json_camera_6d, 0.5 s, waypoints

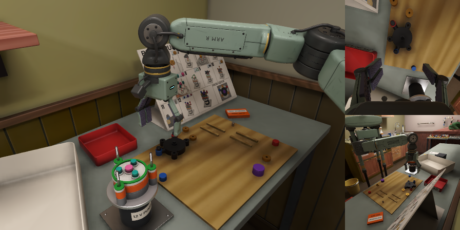R -33 29 646, 2 88 47, 82 26 -52, 96. Base. Camera 1237, -2 -88 -47
{"arm": {"position": [-0.033, 0.029, 0.646], "rotation": [0.578, -0.398, 0.712, 0.815, 0.257, -0.519], "gripper": 0.096}, "base": [0.000, 0.000, 0.000]}

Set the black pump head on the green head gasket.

{"arm": {"position": [-0.002, 0.064, 0.728], "rotation": [0.517, -0.419, 0.746, 0.856, 0.224, -0.466], "gripper": 0.097}, "base": [0.000, 0.000, 0.000]}
